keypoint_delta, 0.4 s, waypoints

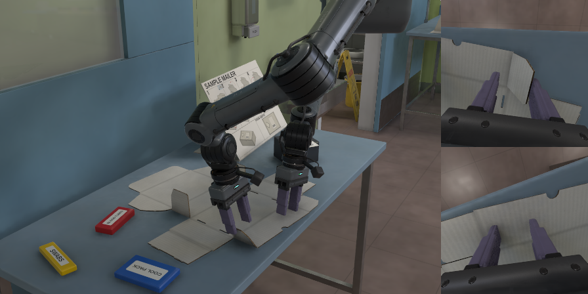R 174 704 1297, -13 98 -14, -66 -19 -73, 48. L 32 658 1141, 22 98 1, -66 15 -74, 48. Base. Camera 1574, -1 37 93, 100 2 0

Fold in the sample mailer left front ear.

R501506502494499494501499501 L525494522495500506490503499 B500500500
